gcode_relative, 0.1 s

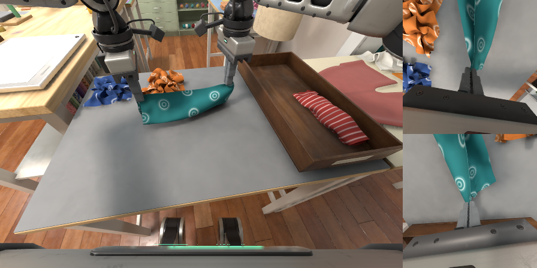R 511 -81 104, -2 0 -100, 96 29 -2, 2. L 432 169 105, -2 0 -100, -96 -29 2, 3. Base. Head 0 53. Camera 114 0 352, 61 0 -80, 0 -100 0

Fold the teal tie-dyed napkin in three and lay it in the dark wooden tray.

T1 G91 G1 X-1.2 Y-1.1 Z3.5 A0.2 B-0.5 C0.0 S5.3
T2 G91 G1 X-0.8 Y-0.8 Z2.7 A0.0 B-0.5 C0.0 S5.8
